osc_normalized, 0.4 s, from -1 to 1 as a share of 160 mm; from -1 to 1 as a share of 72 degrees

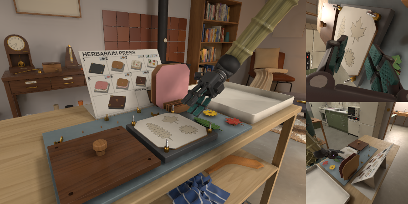R 828 -177 907, 23 77 -60, -15 -58 -80, 48. Base. Camera 555 380 1140, 60 -72 -34, -77 -64 1

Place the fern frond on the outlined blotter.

[-0.086, -0.067, 0.158, -0.249, -0.063, -0.113, 0.15, 0.000, 0.000, 0.000]
